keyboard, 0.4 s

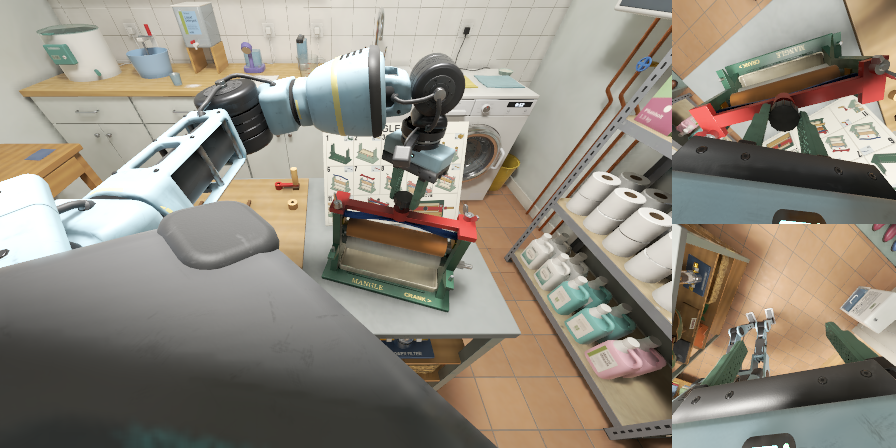R 413 248 -151, -1 100 0, 71 0 -70, 110. L 139 328 394, -2 100 -2, -70 0 72, 38. Base. Head 45 46. Camera 576, 0 72 70, 100 0 0

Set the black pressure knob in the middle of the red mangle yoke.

L> s1 e35 z15
